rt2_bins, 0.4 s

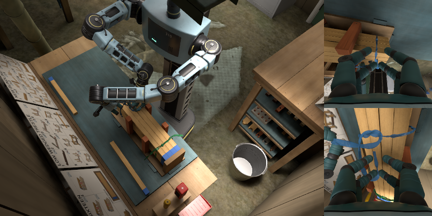R 402 57 207, 41 5 -91, -88 29 -38, 19, tips 19 -18 131, 19 17 131, -19 8 128, -19 -8 128. L 471 -19 223, -37 2 -93, -5 -100 0, 26, tips 18 21 131, 19 -21 131, -19 -8 127, -19 8 128. Base. Camera 899 541 1414, -42 -27 -87, -62 79 5

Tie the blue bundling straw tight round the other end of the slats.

0 127 122 126 120 130 130 212 128 128 128 128 128 128 128 128 128 128 128 128 130 134 127 128 128 128 197 128 128 128 128 128 128 128 128 128 128 128 128 128 128 128
